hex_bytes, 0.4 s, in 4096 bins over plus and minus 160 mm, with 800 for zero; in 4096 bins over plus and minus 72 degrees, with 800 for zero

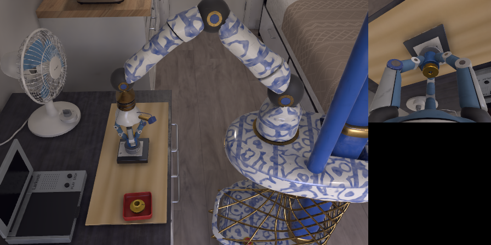R -193 825 797, -1 100 0, -78 -1 -63, 28, tips 0 -20 145, 22 7 145, -17 14 145. Base. Camera 911, -1 69 73, 100 1 0

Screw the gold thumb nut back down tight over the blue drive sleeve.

8157FA8007FE807532E958008008007F380D7FF7FA7F27FF800800800
